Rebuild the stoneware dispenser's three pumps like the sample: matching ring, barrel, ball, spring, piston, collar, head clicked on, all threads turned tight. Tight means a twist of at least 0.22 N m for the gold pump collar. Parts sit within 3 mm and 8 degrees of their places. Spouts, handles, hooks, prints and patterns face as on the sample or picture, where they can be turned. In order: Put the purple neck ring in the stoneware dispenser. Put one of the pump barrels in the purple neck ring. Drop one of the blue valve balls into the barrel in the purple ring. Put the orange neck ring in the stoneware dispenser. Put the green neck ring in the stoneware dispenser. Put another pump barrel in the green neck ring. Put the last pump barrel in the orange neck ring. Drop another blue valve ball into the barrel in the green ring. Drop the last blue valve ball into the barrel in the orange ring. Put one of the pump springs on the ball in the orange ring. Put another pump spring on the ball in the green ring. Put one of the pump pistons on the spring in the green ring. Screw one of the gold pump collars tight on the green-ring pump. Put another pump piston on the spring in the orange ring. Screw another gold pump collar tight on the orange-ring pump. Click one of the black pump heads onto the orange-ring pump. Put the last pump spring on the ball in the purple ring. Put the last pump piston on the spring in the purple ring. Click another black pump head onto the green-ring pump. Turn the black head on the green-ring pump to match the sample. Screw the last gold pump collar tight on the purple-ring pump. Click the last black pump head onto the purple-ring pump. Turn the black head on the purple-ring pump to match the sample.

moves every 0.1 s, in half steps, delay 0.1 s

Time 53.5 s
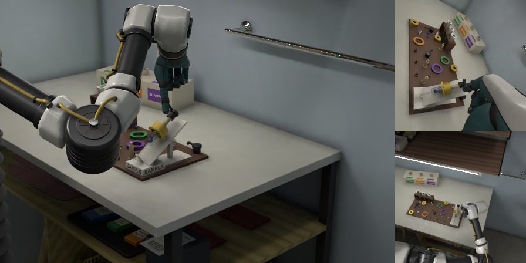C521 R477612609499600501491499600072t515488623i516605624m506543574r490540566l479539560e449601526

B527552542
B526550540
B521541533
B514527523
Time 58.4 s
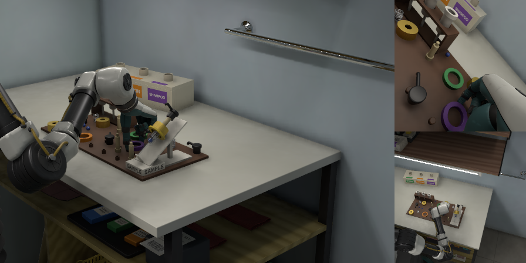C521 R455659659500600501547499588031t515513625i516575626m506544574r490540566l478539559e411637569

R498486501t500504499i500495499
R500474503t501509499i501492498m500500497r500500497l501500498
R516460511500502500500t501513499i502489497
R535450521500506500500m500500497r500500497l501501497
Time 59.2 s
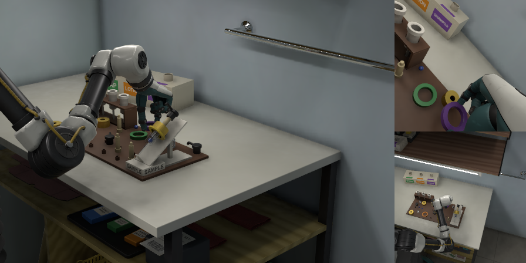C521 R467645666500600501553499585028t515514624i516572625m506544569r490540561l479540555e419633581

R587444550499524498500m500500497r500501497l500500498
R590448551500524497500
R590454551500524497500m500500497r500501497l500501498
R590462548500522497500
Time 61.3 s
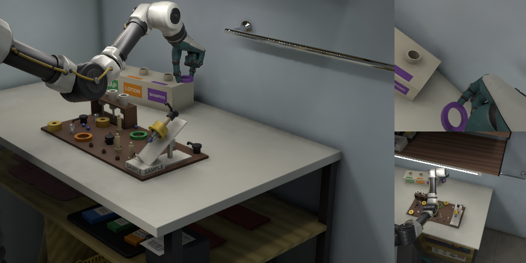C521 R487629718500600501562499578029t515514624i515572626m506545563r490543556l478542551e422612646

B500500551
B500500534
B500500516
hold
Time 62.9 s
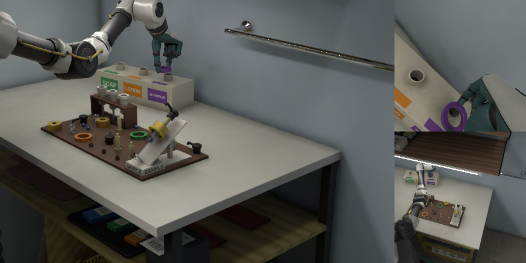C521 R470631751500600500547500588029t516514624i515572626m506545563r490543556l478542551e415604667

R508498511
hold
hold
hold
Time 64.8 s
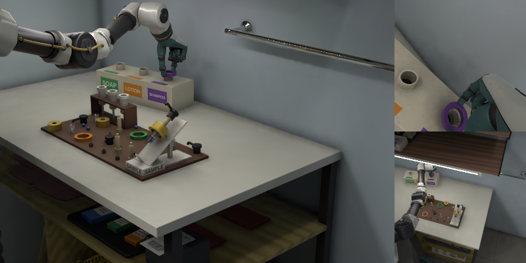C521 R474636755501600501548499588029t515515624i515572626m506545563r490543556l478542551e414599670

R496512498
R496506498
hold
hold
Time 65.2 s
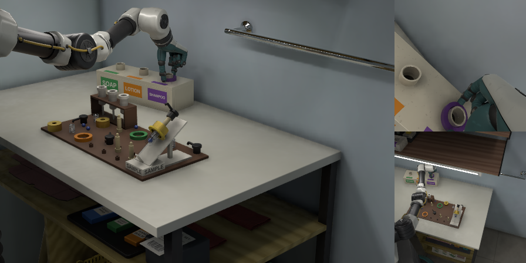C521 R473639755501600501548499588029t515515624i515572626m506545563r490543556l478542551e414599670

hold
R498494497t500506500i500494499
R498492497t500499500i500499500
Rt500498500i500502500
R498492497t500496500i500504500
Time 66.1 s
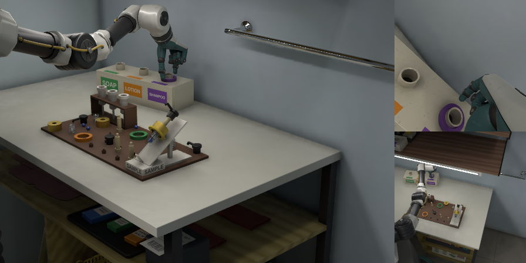C521 R474637755501600501548499588041t515507624i515582626m506544565r490542557l478541553e414599670

R477462462m500500505r500501505l501499504
R468470444m500499505r500499505
R459476428500502500500r500499505
R451476417l500500501
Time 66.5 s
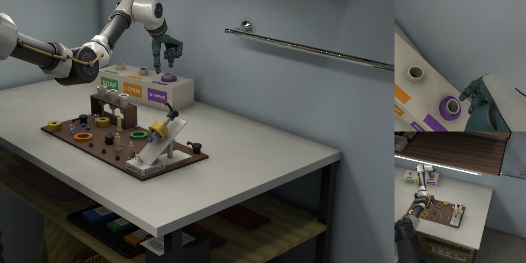C521 R469630747501600501548498588038t515510624i515583626m506544573r490541564l479539558e416607664

R446478410498504501500m500500501l500500501
R444484404498504501500
R443490403497504502500
R442498398497504502500
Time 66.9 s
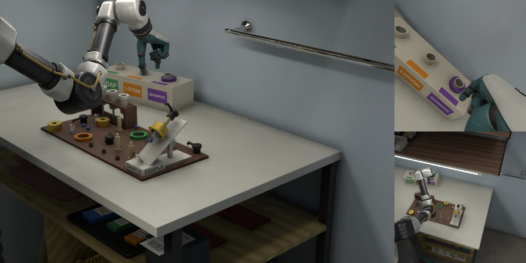C521 R460627732501600502550498586038t515510624i515583626m506543574r490540566l478539559e419621649

R441502400497504502500
R443510400500504503500
R449514411500504503500
R455518426
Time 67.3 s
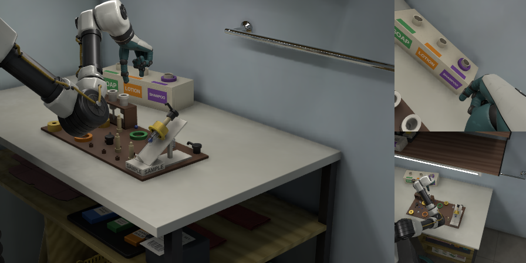C521 R450628713501600501553499585038t515510624i515583626m506543574r490540566l478539559e426627627

R469518451
R482520476
R492516493498500501500
hold
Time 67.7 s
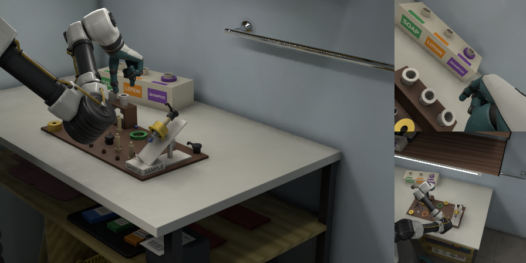C521 R443632702500600501553499585038t515510624i515583626m506543574r490540566l478539559e432624611

R497500500
hold
hold
hold
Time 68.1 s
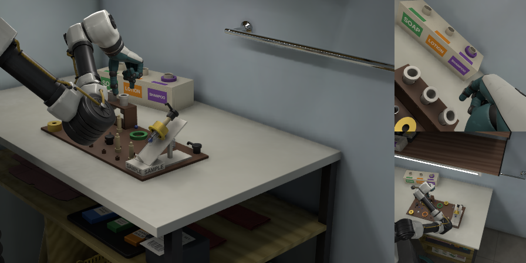C521 R443633701500600500554500584038t515510624i515583626m506543574r490540566l478539559e432625610

hold
R498498504
hold
hold
hold
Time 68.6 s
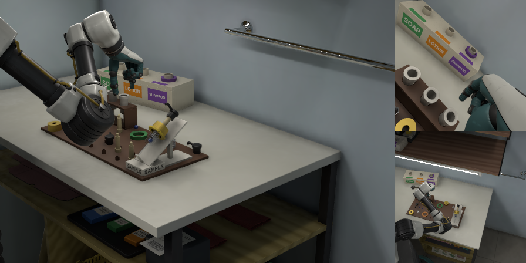C521 R443633702500600500553500585038t515510624i515583626m506543574r490540566l478539559e431625611

R497500500t500505500i500496500
R497506500
R496516501i500496500
R496522501t500504500i500495500
R496520501i500495500
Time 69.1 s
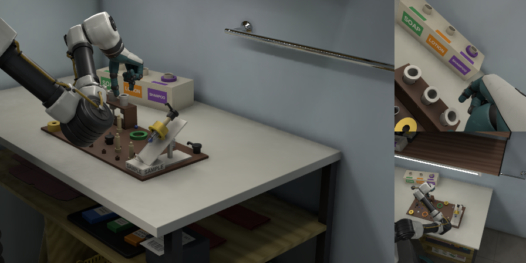C521 R443635702500600500554500584032t515515624i515580626m506543574r490540566l478539559e430626611

R497512500t500503500i500494500
R498504501t501504500i500494500
R497500500i500494500
Rt500504500i500493500
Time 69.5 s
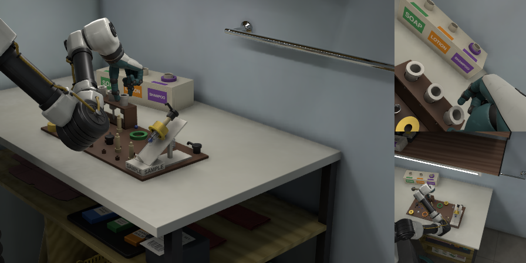C521 R443639702500600500553500584025t515518624i515573626m506543574r490540566l478539559e428628610

Rt500504500i500493500
Rt500504500i500493500
Rt500504500i500493500
Rt500501500i500497499
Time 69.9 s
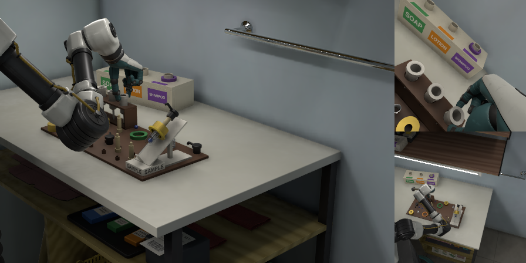C521 R443639702500600500553500584017t515523624i515566626m506543574r490540566l478539559e428629610

Rt500504499i501494498m500500499r500500499
Rt500509498i501490497m500500497r500500497l501500498
R497494500t501512497i502488496
R497484500m500500497r500500497l501500497
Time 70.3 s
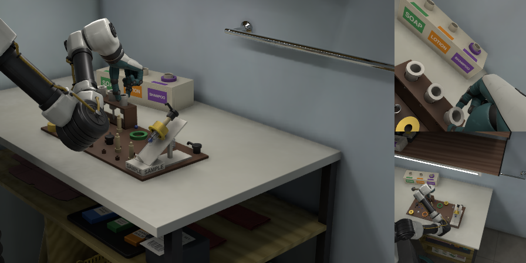C521 R443639702500600500553500584015t515523624i515564626m506544573r490540565l479539559e428629610

R497470500t501512498i502488497m500500497r500500497
R497446500m500500497r500500497l501500498
R497424500m500500497r500500497l500500498
R500420503
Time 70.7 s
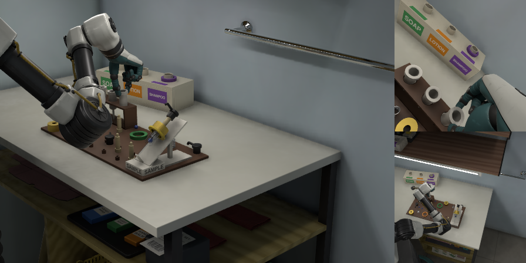C521 R443635702500600500554500584014t515524624i516563625m506544570r490540562l479539556e430626612

R503428508m500500497r500501497l500500498
R515450527
R527468550m500500497r500501498l500501498
R539480576
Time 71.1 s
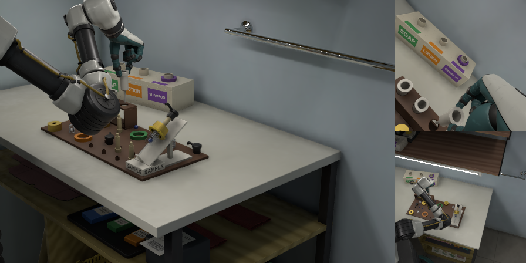C521 R445620704500600500554500584014t515524624i516563626m506544566r490540559l479539554e433622620

R549480593m500501497r500501498l500501498
R553478598
R554476600
R555476598t502512497r499502499l500501499
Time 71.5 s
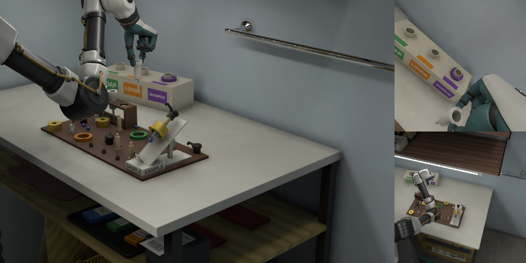C521 R454617721499600500553501585015t515524624i516563626m507545563r490541557l478541551e423621643

R555476598
R552478591
R547478584
R542482573
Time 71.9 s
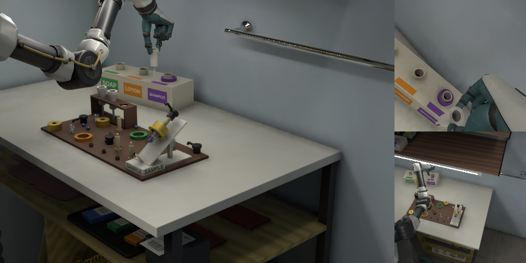C521 R465613741499600499553501585015t515524624i516563626m507545563r490543556l478541551e417607663

R538484564
R525496544
R515508524
R505516506
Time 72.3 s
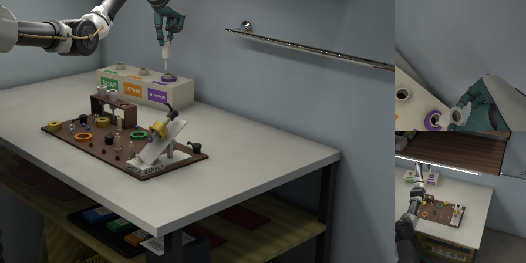C521 R472611754499600499553501585015t515524624i516563626m507545563r490543556l478542551e415589674

hold
hold
hold
hold
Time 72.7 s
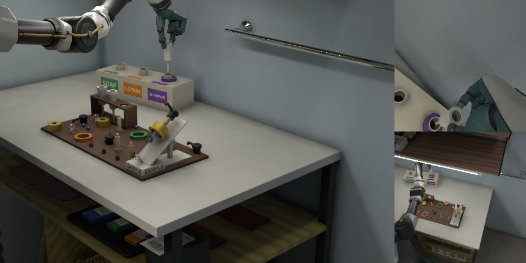C521 R473613755500600500553500585015t515524624i516563626m507545563r490543556l478542551e414589674

hold
hold
R496496495
hold
R498496494
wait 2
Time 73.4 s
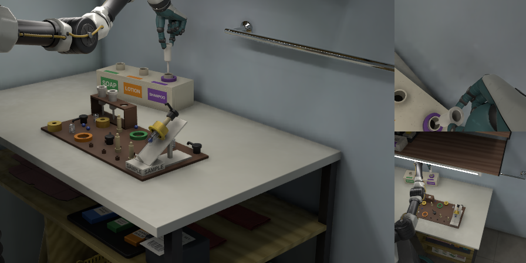C521 R473613755500600500554500584015t515524624i516563626m507545563r490543556l478542551e414589674

hold
R496504498
R497514500
R497530500
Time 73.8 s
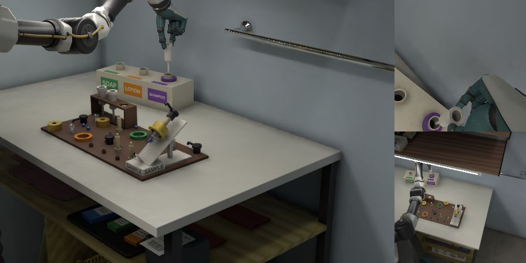C521 R473613755500600500554500584015t515524624i516563626m507545563r490543556l478542551e415590673

R500540500500500503500
R499544498
R499538498
R498532497
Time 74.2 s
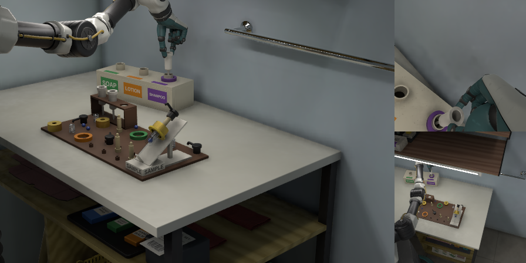C521 R474621755499600500554501584015t515524624i516563626m507545563r490543556l478542551e414592673

R495528496
R496526498
R496528498
R498528497
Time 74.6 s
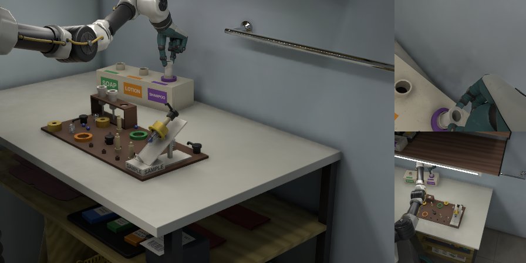C521 R473628755499600500554501584015t515524624i516563626m507545563r490543556l478542551e414595672

R498526497
R498522497
R495518496
R495508496
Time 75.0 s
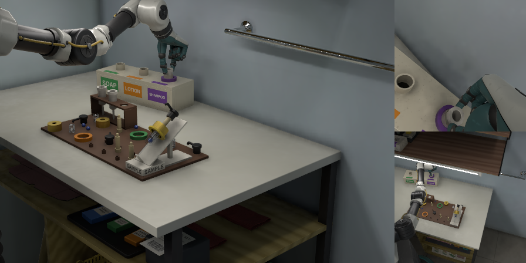C521 R474634755499600500554501584015t515524624i516563626m507545563r490543556l478542551e414597671

hold
hold
Rt501509498i501491497
R498494497t500503499i500497499
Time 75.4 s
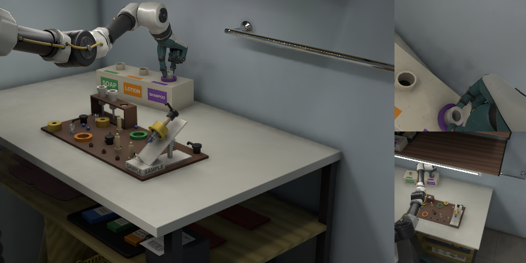C521 R473636755499600500554501584014t515524624i516563626m507545563r490543556l478542551e414598671

Rt500499500i500501500
R498490497t500497500i500503500
R498482497t500495500i500505500
R496472495t500493500i500511499m500499505r500498504l500499504
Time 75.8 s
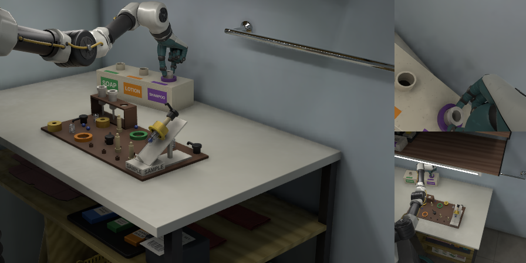C521 R473635755499600500554501584018t515522624i515566626m507545563r490543556l478542551e414597671

R491466482t500497500i500508500m500499506r500499504l500499503
R485466463500502500500t500501500i500504500m500500507r500498507l501498506
R479466441m500500506r500500504l501499503
R475468429500504500500m500500505r500500504
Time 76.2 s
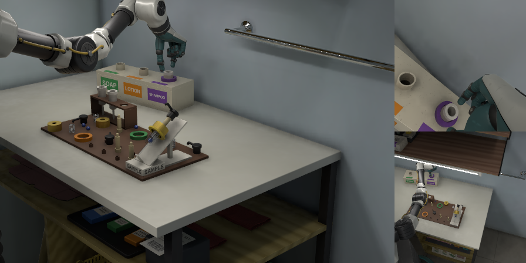C521 R472629751499600500554501584025t515518624i515574626m507544569r490541561l478540555e415601669

R470472415500504500500r500500502l500500502
R464476405500506500500m500500502r500500502
R462484394500506500500r500500502
R461494390498506501500l501500502
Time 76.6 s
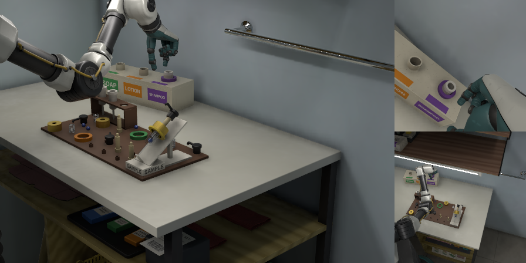C521 R466625734500600501557499582024t515520624i515573626m507544574r490541564l478539558e419615655

R461510390498506501500r500499501
R462522394498508501500r500499501
R462536399500508500500
R465546406500506500500
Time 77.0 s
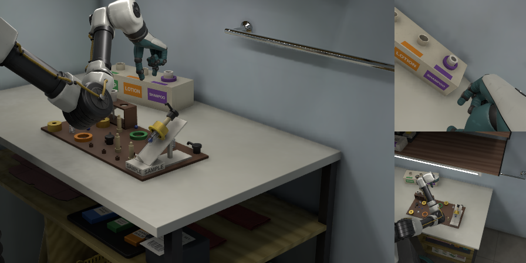C521 R459628713500600501561499579024t515520624i515573626m507544574r490540566l479539560e428623631

R467560415498506501500
R471574427498506501500
R477582445
R486578468500502500500
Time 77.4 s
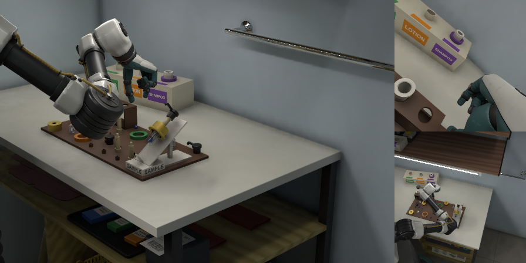C521 R453641697501600500564499577024t515520624i515573626m507544574r490540566l479539560e438618603

R492564486500502500500
R495544496
R497524500
R497510500
